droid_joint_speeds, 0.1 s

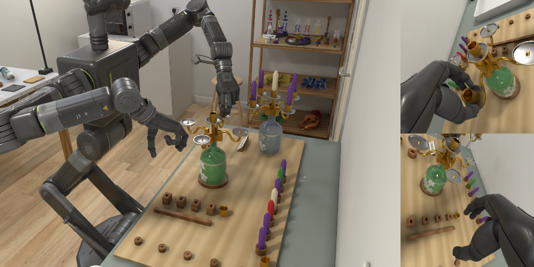R joints 116 79 -100 117 108 -64 -13, 400 -282 1054, 0 -1 -100, 64 77 -1, 64, tips 15 7 125, 24 86 126, 6 86 126, -10 41 66, -21 39 60. L joints 131 40 -130 111 119 -31 -4, 453 91 1028, -1 -5 -100, -54 84 -4, 36, tips 15 -21 125, 24 -72 125, 6 -72 126, -10 -40 65, -21 -39 60. Torso joints 286. Base. Camera 805 -1046 1571, -32 82 -48, 93 36 -2

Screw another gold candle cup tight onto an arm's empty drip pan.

[-0.01, -0.01, 0.00, 0.00, -0.01, 0.01, 0.00, 0.33, 0.000, 0.000, 0.000, 0.000, 0.000, 0.000, 0.000, 0.000, 0.000, 0.000, 0.000, 0.000, 0.000, 0.000, 0.000, 0.75, -0.81, -0.95, 0.29, -0.76, 0.76, 2.14, 0.63, 0.000, 0.000, 0.000, 0.000, 0.000, 0.000, 0.000, 0.000, 0.000, 0.000, 0.000, 0.000, 0.000, 0.000, 0.000, 0.003, 0.000, 0.000, 0.00]
